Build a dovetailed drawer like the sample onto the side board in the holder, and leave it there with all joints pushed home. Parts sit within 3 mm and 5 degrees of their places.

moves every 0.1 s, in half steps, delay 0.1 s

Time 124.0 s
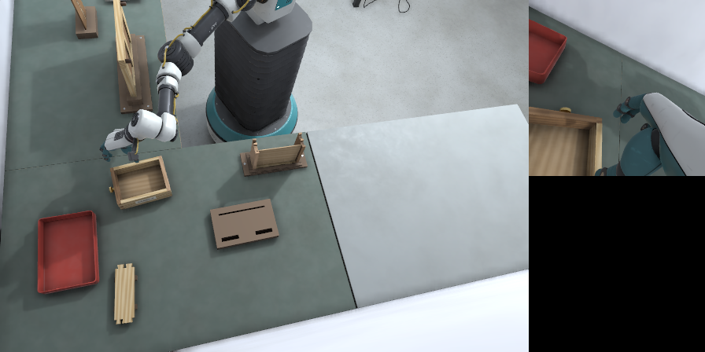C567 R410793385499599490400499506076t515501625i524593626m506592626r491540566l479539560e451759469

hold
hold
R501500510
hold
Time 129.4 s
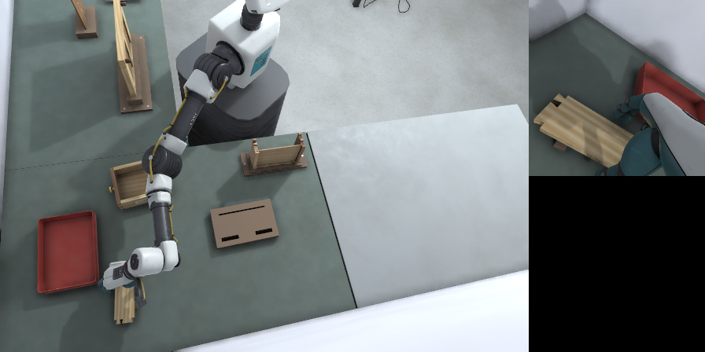C567 R424814282502599490401500485076t515501625i524593626m506592626r491540566l479539560e451770373

hold
Rt500504500i500496500m500495500
hold
R499496506t500504500i500496500
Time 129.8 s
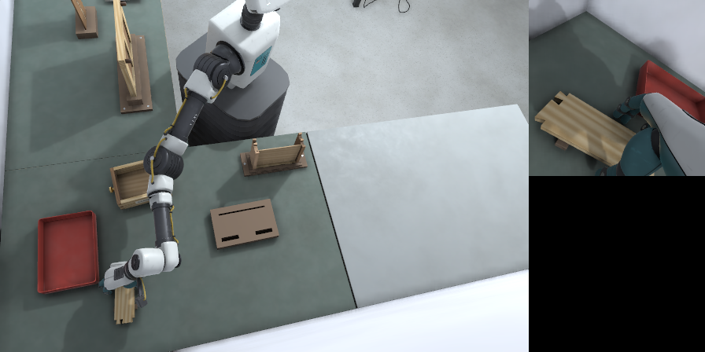C567 R424814282502599490401500485071t515503625i524590626m506588626r491540566l479539560e450770374

Rt500504500i500496500m500495500
Rt500504500i500496500m500495500
Rt500504500i500496500m500495500
Rt500504500i500496500m500495500
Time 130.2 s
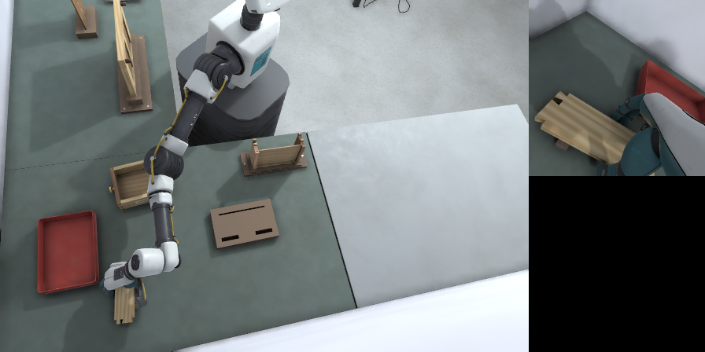C567 R423814282501599490401500485062t515507625i524586626m506583626r491540566l479539560e450770373

Rt500504500i500495500m500494500
Rt500504500m500494500
Rt500499500i500495500m500499500
Ri500495500
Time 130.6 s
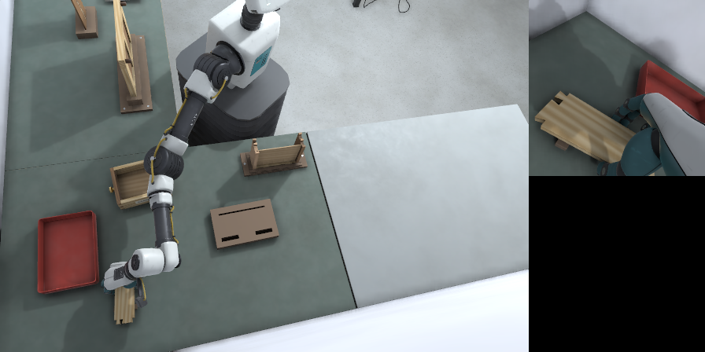C567 R423814282501599489401500485056t516509625i524580626m506579626r491540566l479539560e450770373

Ri500495500
Rt500503500i500499500m500497499
Rt500509500i499499500m500495499r500500498l500500498
Rt500510500r500500497l500500497
Ri499497499
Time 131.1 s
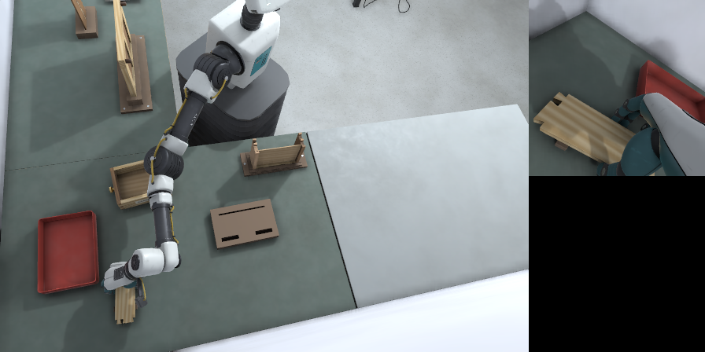C567 R424814282502599490401500485054t515509625i523579626m506578625r491540564l479539558e450770373

Rr500500497l501500497
Rm500495499r500500497
Ri500497500l500500498
Rr499500497l500500498
hold
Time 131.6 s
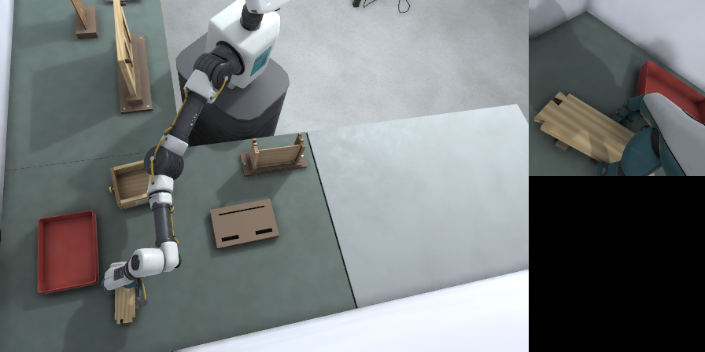C567 R423814282502599490401500485054t515509625i524579625m506578625r490540559l479539554e450770373

hold
R499494508r500501499l500501499
R499494510
hold
R499494508r500502499l500501499
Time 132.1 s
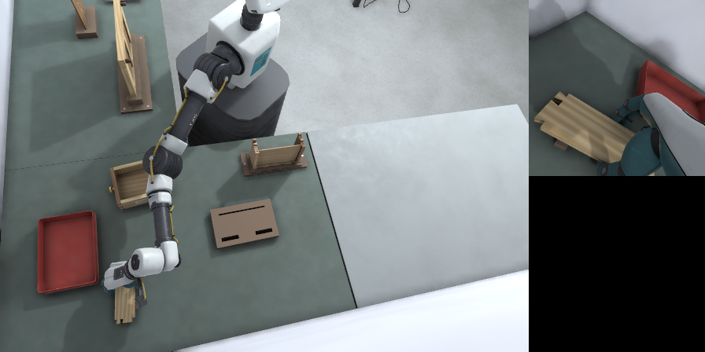C567 R423814282501599489401500485054t515509625i524579625m506578625r490541558l478540553e449770374

hold
R499494506
R499488506
R499476506
R499462506
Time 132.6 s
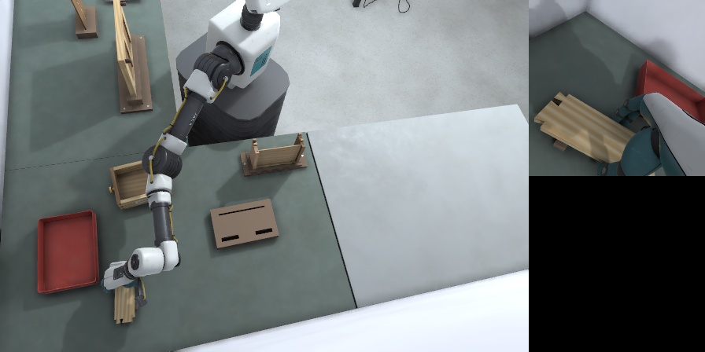C567 R423813282502599490401500485054t515509625i524579625m506578625r490542557l478541552e449769374

R499452508
R507444509
R519434514
R540428521
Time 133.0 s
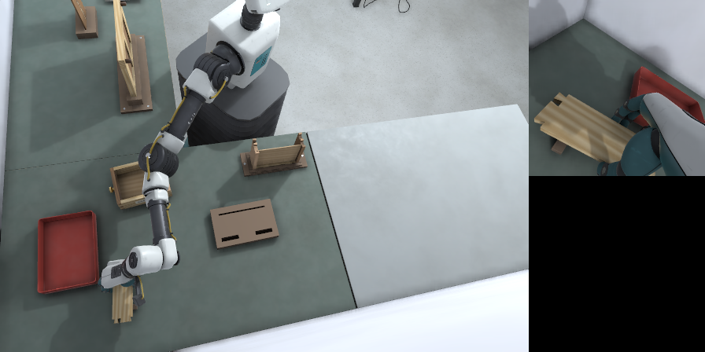C567 R424806282501599489401500485054t515509625i524579625m506578625r490542557l478541552e446766374

R563428531
R576434537e463436508
R574442536e469420505
R563452531e482418500
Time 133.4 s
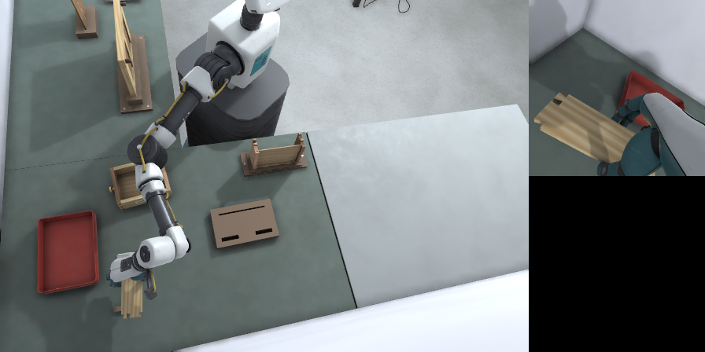C567 R436792287501599489401499485054t515509625i524578625m506578625r490542557l478541552e438752375

R547464525e492434497
R532476518e498462500
Re500484500
hold
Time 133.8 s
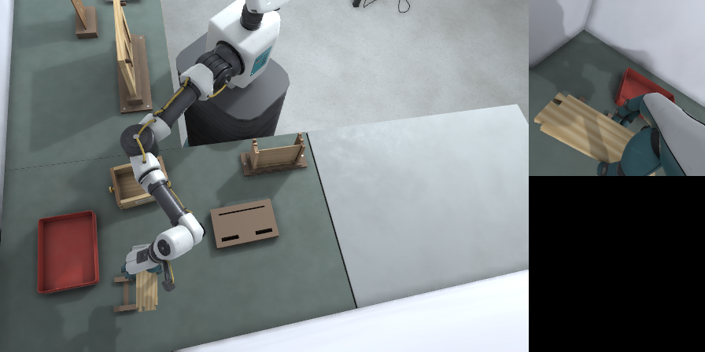C567 R445786290501599489401499485054t515509625i524578625m506578625r490542557l478541552e437743375

hold
hold
R499494506
R499490506e498492502
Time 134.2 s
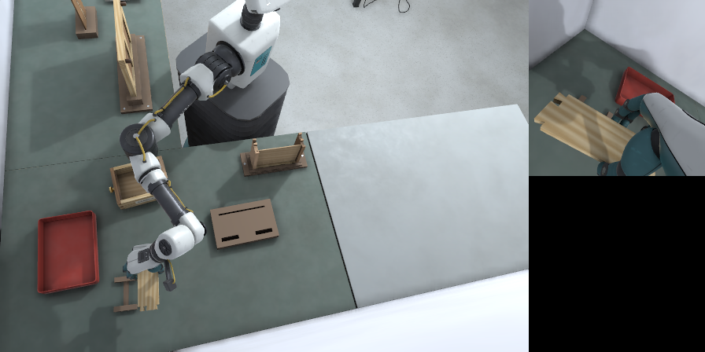C567 R445786290501599490401500485054t515509625i524578625m506578625r490542557l478541552e437742375

R497476506e498462502
R497458508e498428504
R497440508e500404504
R499440508e502402504
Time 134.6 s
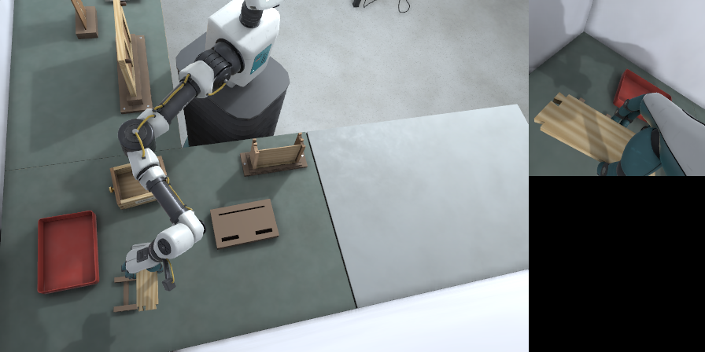C567 R445781290501599490401500485054t515509625i524578625m506578625r490542557l478541552e436736375

R499452506e506412503
R500460504e508422501
R500462504e510428499
R500466504e512428499
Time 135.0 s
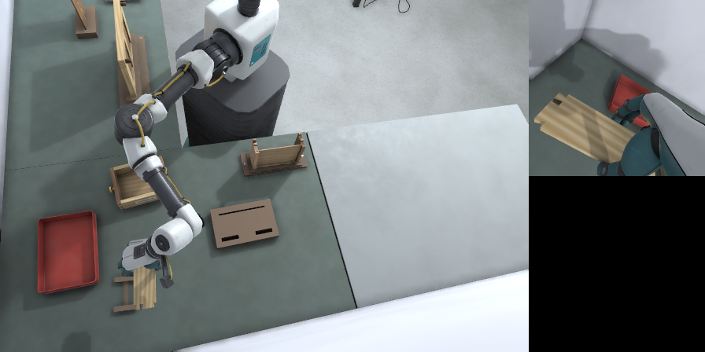C567 R445772290502599489401500485054t515509625i524578625m506578625r490542557l478541552e438716376

Re512444497
hold
R499496506
R500492504
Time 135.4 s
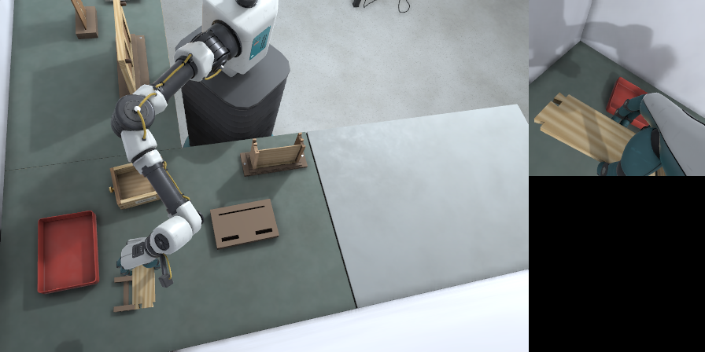C567 R445770290501599490401500485054t515509625i524578625m506578625r490542557l478541552e439709376

R502488502
R502486504e506482499
R500484504e506478499
R499484506e506480499
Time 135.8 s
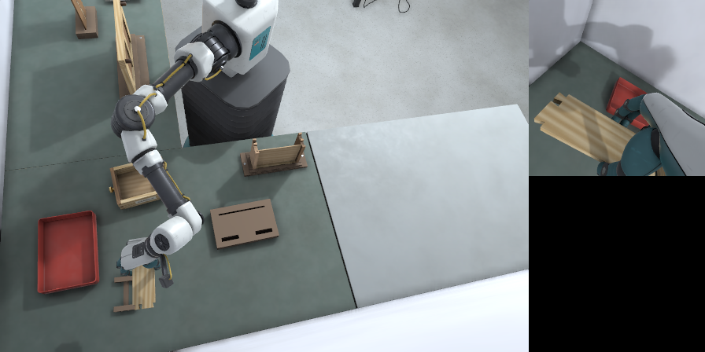C567 R445768290501599489401500485054t515509625i524578625m506578625r490542557l478541552e439706376

R499486506e506484499
R500484504e504484498
R500484504e504484498
R499486506e504486498
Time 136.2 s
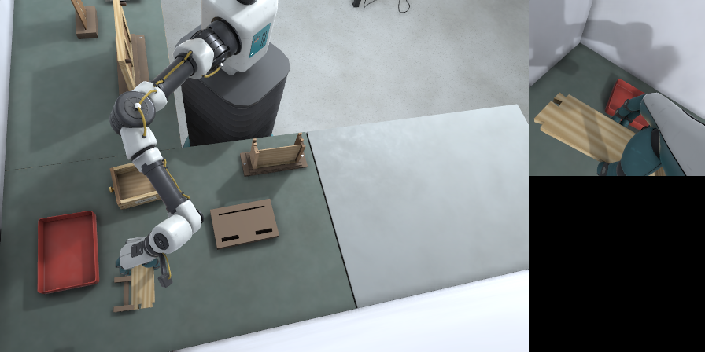C567 R445766290502599489401500485054t515509625i524578625m506578625r490542557l478541552e440704376

R499486506e504486498
R500488504e506488499
R500490504e506490499
R502492504e504492498
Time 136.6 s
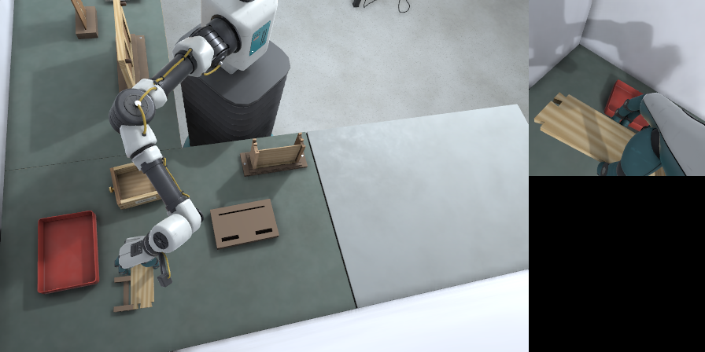C567 R445765290501599489401500485054t515509625i524578625m506578625r490542557l478541552e440701376

hold
R499494506
hold
hold
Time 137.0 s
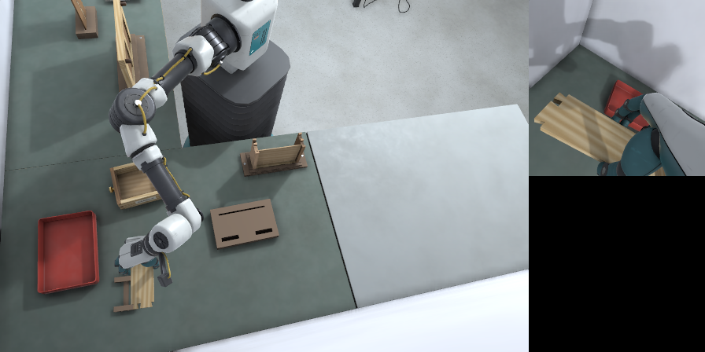C567 R445764290501599489401500485054t515509625i524578625m506578625r490542557l478541552e440701376

hold
R501492506500506500500
R501488510500512500500
R503484512500520500500
R502482514498526500500
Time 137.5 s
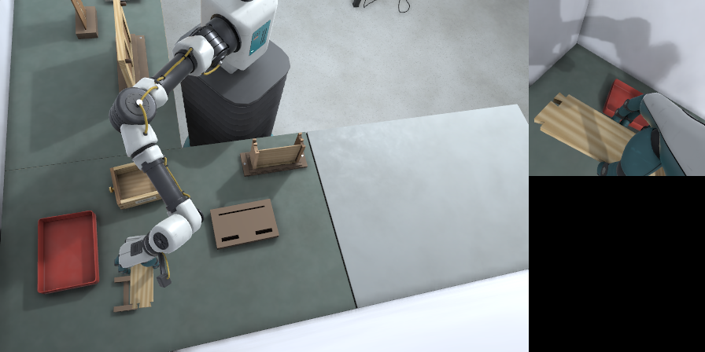C567 R445764291501599489401500490054t515509625i524578625m506578625r490542557l478541552e442698375

R502480516498532500500
R502478518500536500500
R502476518500536500500
R502476518500534500500
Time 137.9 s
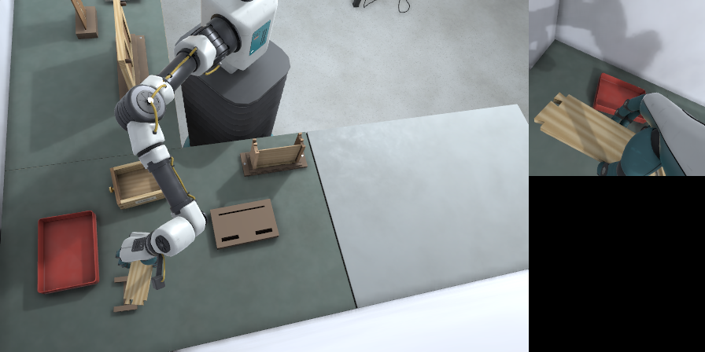C567 R445761293499599489400500509054t515509625i524578625m506578625r490542557l478541552e448694374

R502478518500532500500
R502482516500528500500
R503486512500520500500
R501488510500514502500
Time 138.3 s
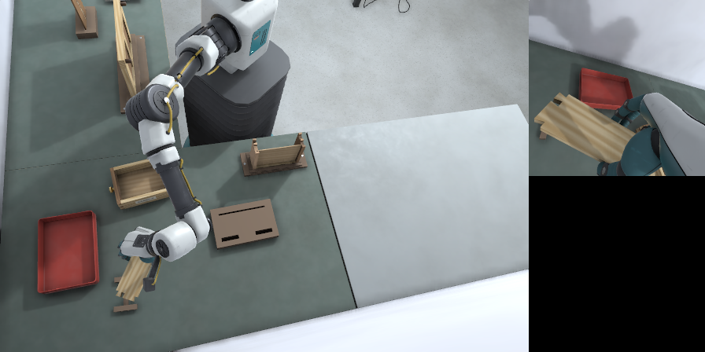C567 R446758295497599489405500530054t515509625i524578625m506578625r490542557l478541552e455690372

R499490508500508502500
hold
hold
R499496506
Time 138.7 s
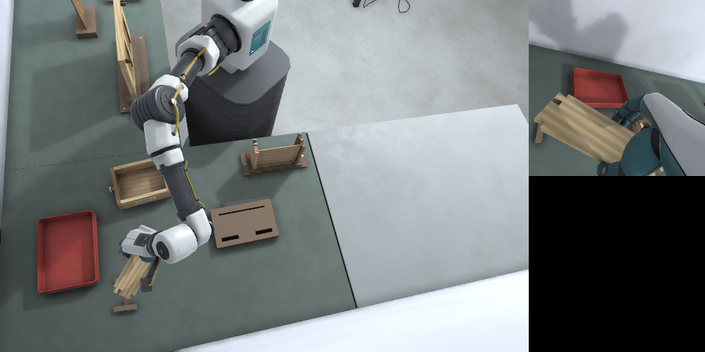C567 R446757296495599489407500536054t515509625i524578625m506578625r490542557l478541552e458689372

hold
B501502499
B502509497
B505519493
B508529489
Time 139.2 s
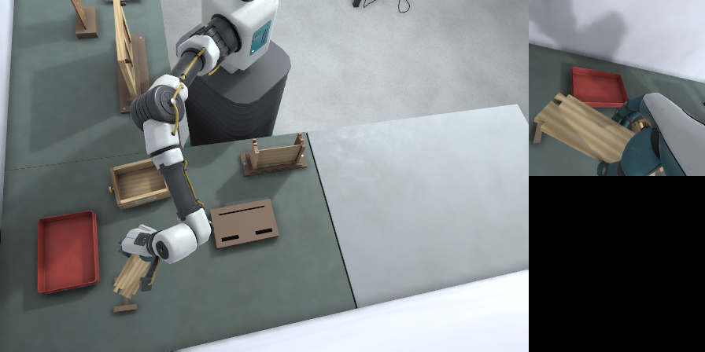C567 R446758297496599490407500537054t515509625i524578625m506578625r490542557l478541552e459689373

R507490511498500500500 B511539486
B514547484
B516554481
B518559478
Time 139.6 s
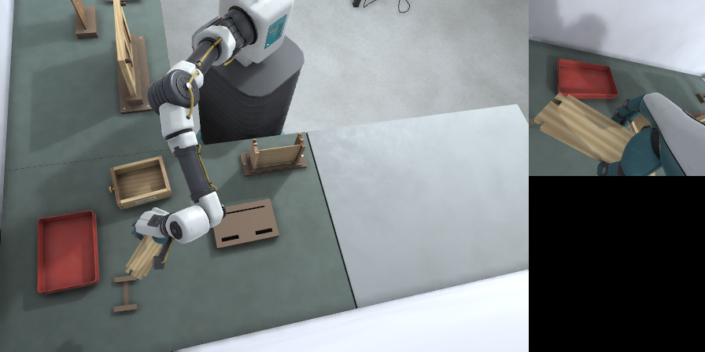C567 R453756310495599489409500541054t515509625i524578625m506578625r490542557l478541552e467689384

B519564477
B520566476
B520567476
B519566476
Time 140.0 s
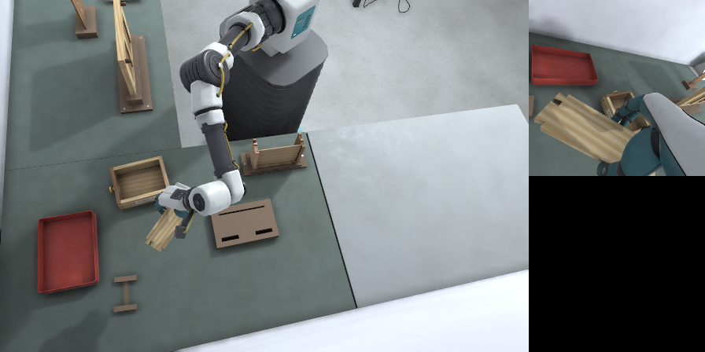C567 R465757329494599489412500547054t515509625i524578625m506578625r490542557l478541552e484689401

B519564476
B518560478
B516554481
B514548483
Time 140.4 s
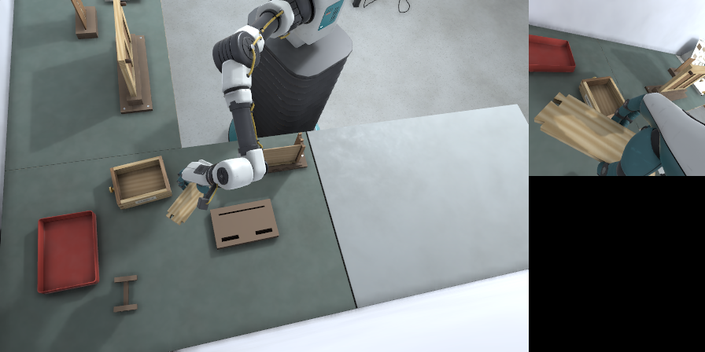C567 R478757347494599490415500553054t515509625i524578625m506578625r490542557l478541552e502689418

B511540485
B509531488
B506522492
B503511496
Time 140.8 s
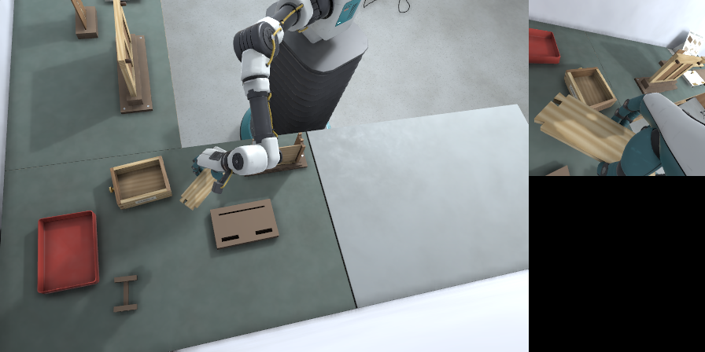C567 R487757358493599490417500556054t515509625i524578625m506578625r490542557l478541552e516690429

B502506498
B504509497
B507518493
B510528490
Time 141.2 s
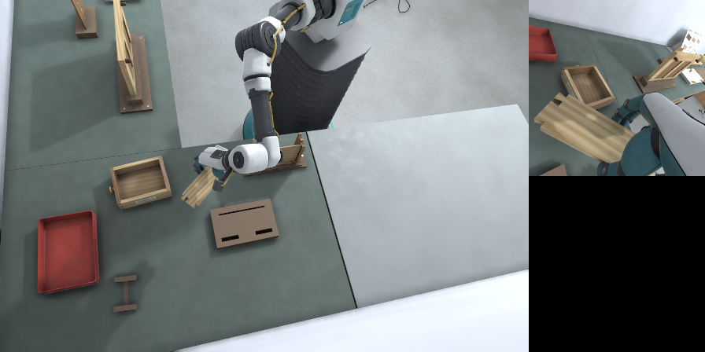C567 R488758360494599490418500557054t515509625i524578625m506578625r490542557l478541552e519689431

B514538486
B518546483
B521552481
B523558479
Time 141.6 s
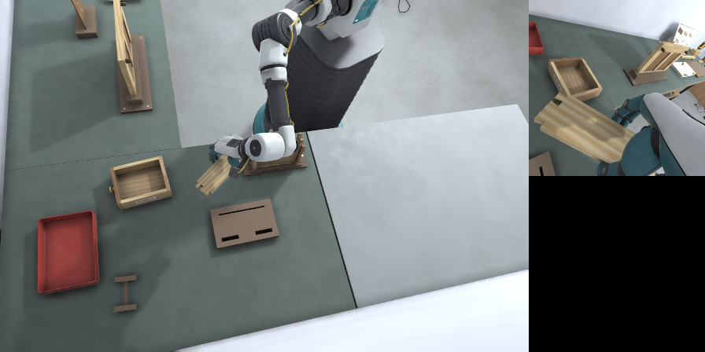C567 R499756369493599490420500560054t515509625i524578625m506578625r490542557l478541552e528689438

B524561478
B525564476
B525564476
B525564476
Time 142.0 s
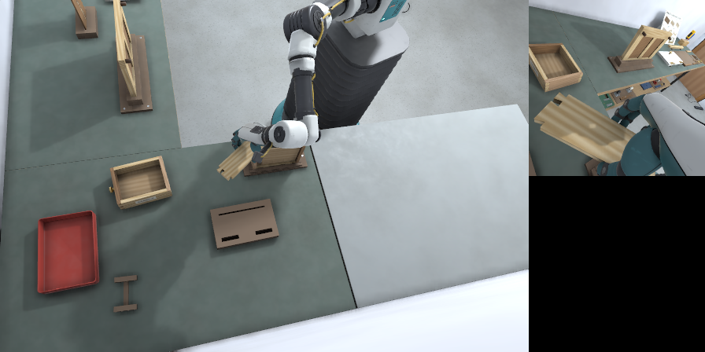C567 R518757384492599491425500566054t515509625i524578625m506578625r490542557l478541552e555689451

B525562477
B524560478
B521555480
B518548483
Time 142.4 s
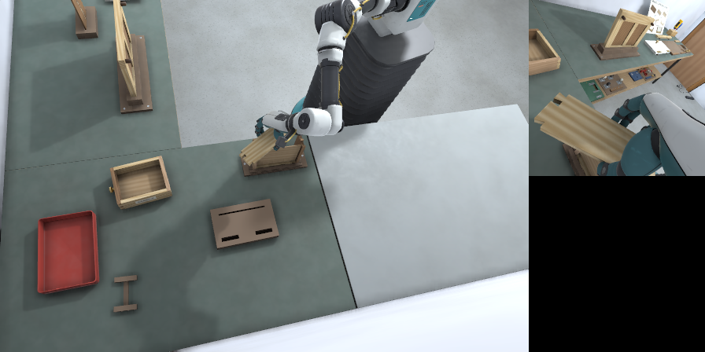C567 R535757395491599492430500571054t515509625i524578625m506578625r490542557l478541552e576689460

B516541485
B513533488
B509523491
B505513495
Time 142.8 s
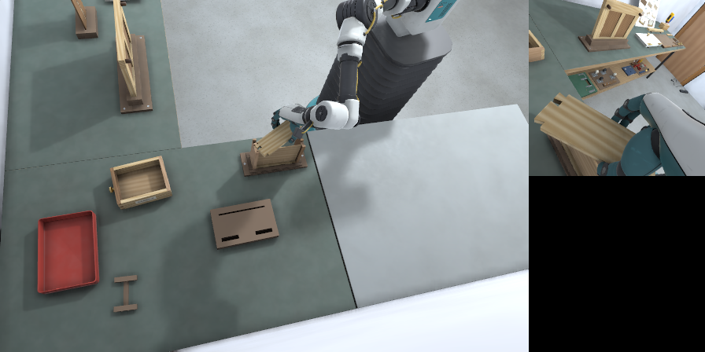C567 R545757401491599492432500573054t515509625i524578625m506578625r490542557l478541552e587690464

hold
hold
hold
hold
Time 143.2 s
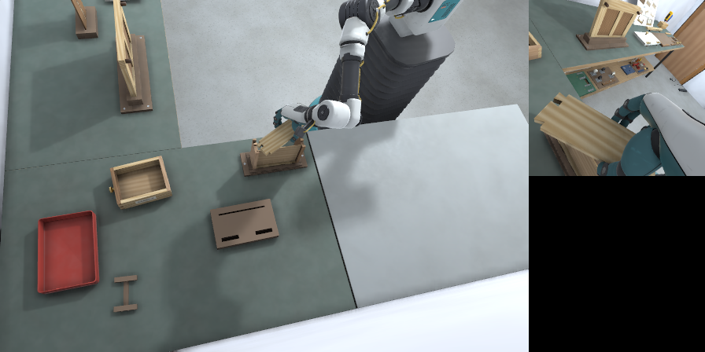C567 R545757402491599492433500574054t515509625i524578625m506578625r490542557l478541552e590690465

hold
hold
hold
hold
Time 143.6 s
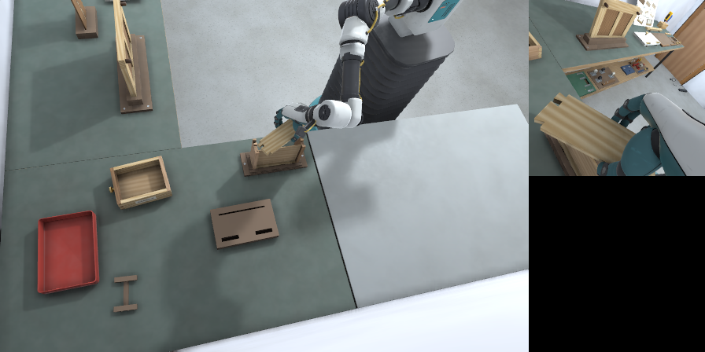C567 R546757402491599492432500574054t515509625i524578625m506578625r490542557l478541552e590689465

hold
R502504504e502512496
R504520504e500528496
R504538504e496546496
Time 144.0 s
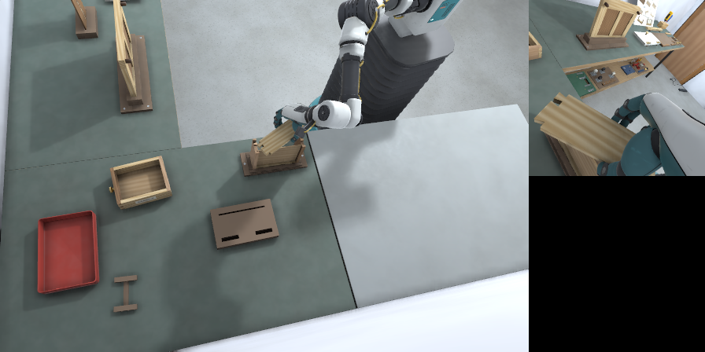C567 R545758402491599492432500574054t515509625i524578625m506578625r490542557l478541552e590690465

R502548504e494556495
R502546504e492556497
R502534504e490552501
R501516506e492538503
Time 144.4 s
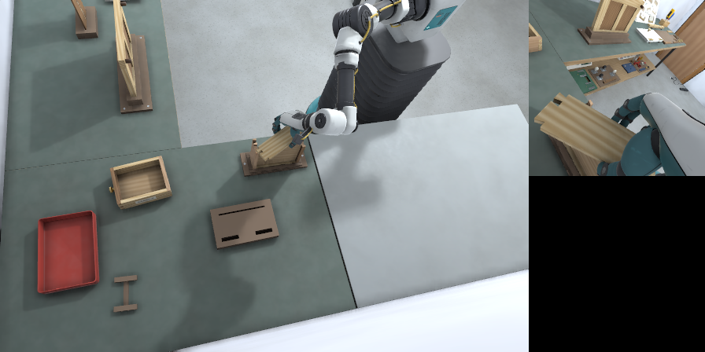C567 R546768402491599492432500574054t515509625i524578625m506578625r490542557l478541552e588701465

R501500506
hold
hold
hold
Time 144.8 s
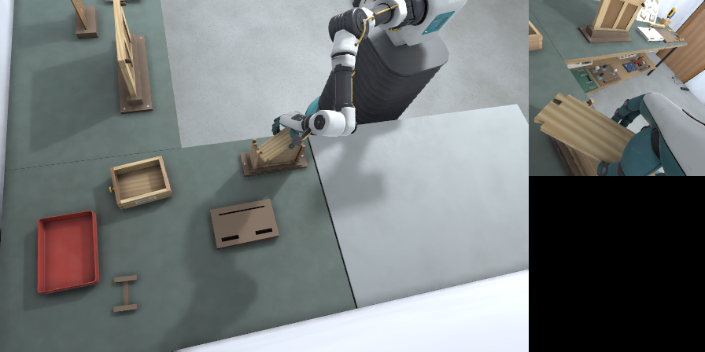C567 R546769402491599492432500574054t515509625i524578625m506578625r490542557l478541552e587703466

hold
R503498506500506500500
R503498508500514500500
R505498511500522500500
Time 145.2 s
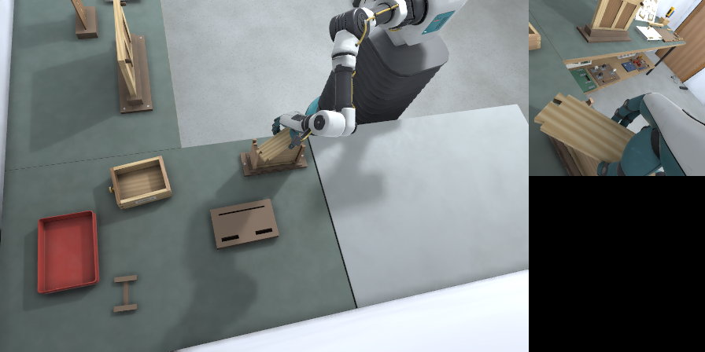C567 R546769402491599492434500575054t515509625i524578625m506578625r490542557l478541552e587703466

R507498513500528502500
R509498513498534502500
R508498515498538500500
R508498515498540500500
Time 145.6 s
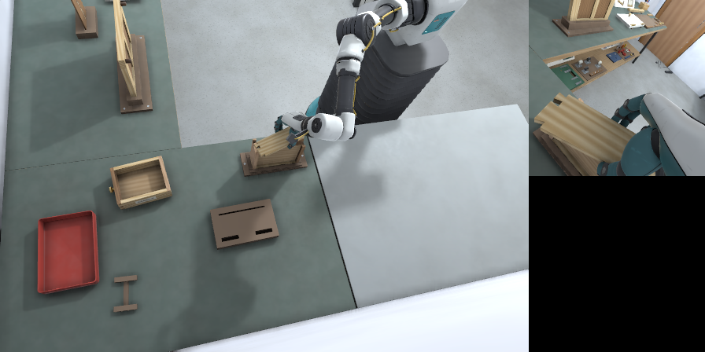C567 R547770404489599494453501588054t515509625i524578625m506578625r490542557l478541552e594703459

R508500515500538500500
R507512513500534500500
R507526513500526500500
R505534511500516500500
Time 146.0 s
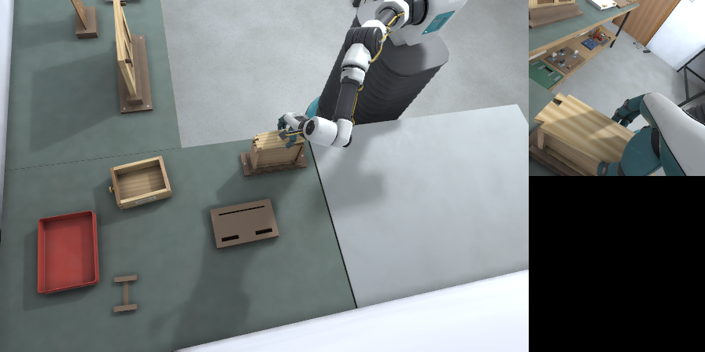C567 R548773406488599496475501597054t515509625i524578625m506578625r490542557l478541552e600708453

R503532508
R503520506
hold
hold
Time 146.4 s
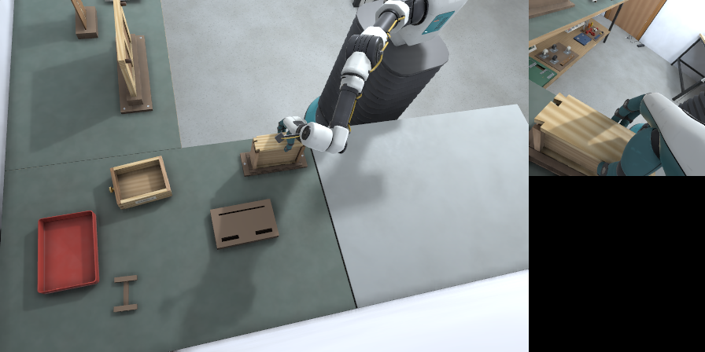C567 R548778406488599497477500597054t515509625i524578625m506578625r490542557l478541552e601711451

hold
hold
R503500508
R503502508500502502500
R503502508
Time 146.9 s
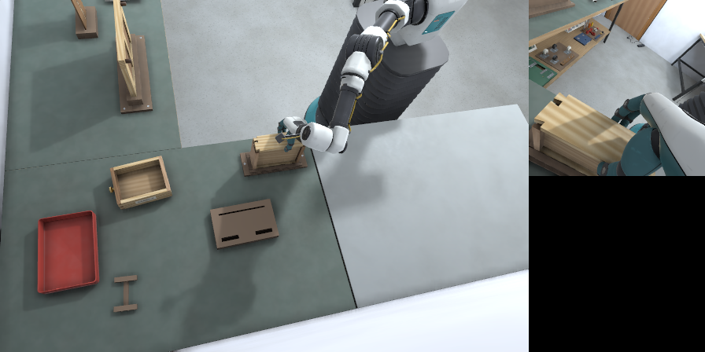C567 R548778406487599497478500597054t515509625i524578625m506578625r490542557l478541552e600711451

R503500506
R503500506
hold
hold
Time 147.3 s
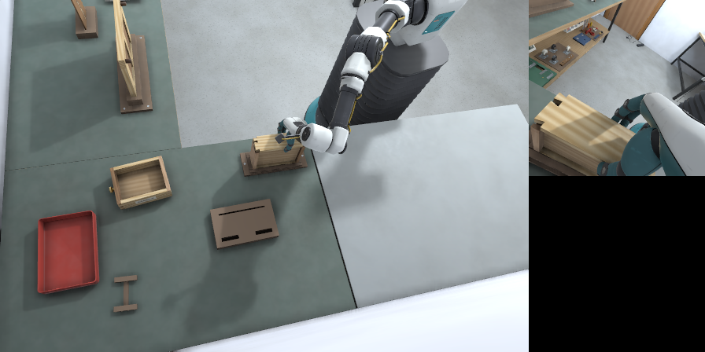C567 R548779406487599497478500598054t515509625i524578625m506578625r490542557l478541552e601711451

R503496506
hold
R503498506
R501498508
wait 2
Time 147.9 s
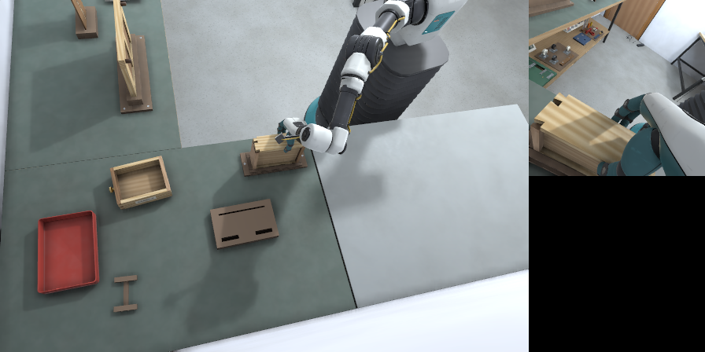C567 R548780406487599497478500598054t515509625i524578625m506578625r490542557l478541552e601711451

hold
R504496504
hold
hold
hold
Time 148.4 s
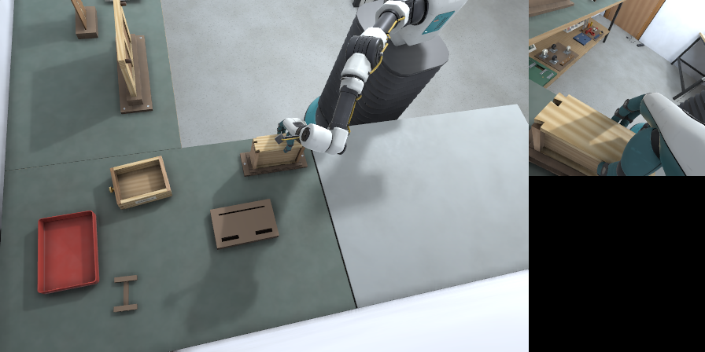C567 R548780406487599497478500598054t515509625i524578625m506578625r490542557l478541552e601712451

R503496508
R503498508
hold
R503498506
hold
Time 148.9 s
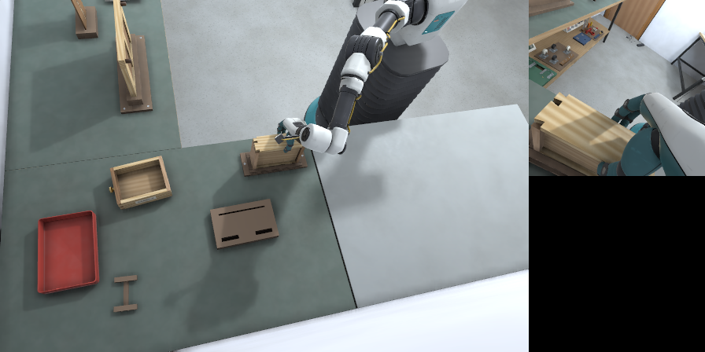C567 R548780406487599497478500598054t515509625i524578625m506578625r490542557l478541552e601712451

Rt501508499i501497499m499496499
R503496506
hold
hold
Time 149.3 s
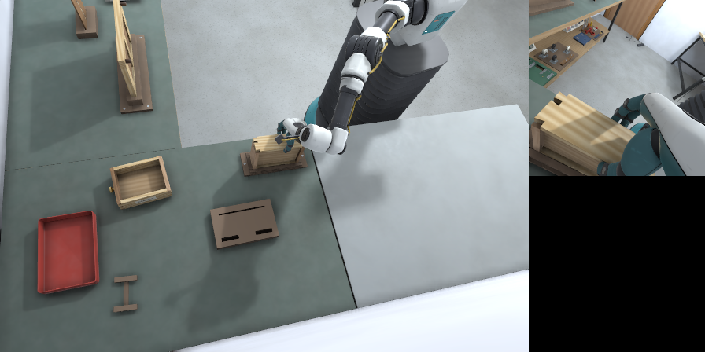C567 R548780406487599497478500598054t515509624i525578625m506578625r490542557l478541552e601712451

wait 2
R503494506500500498500
hold
R505496507500498498500
hold
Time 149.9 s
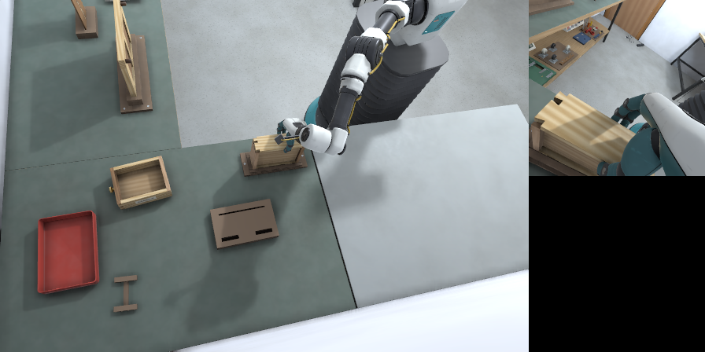C567 R548780406488599497478500598054t516509624i525578625m506578625r490542557l478541552e601712451

hold
hold
hold
R503496508
hold
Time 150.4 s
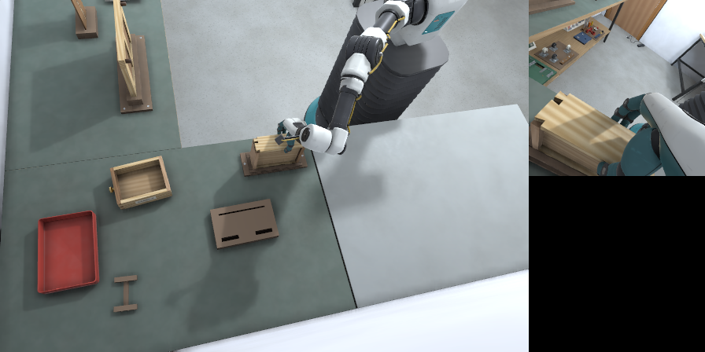C567 R548781406488599497477500597054t516509624i525578625m505578625r490542557l478541552e601712451

hold
R502496504
hold
hold
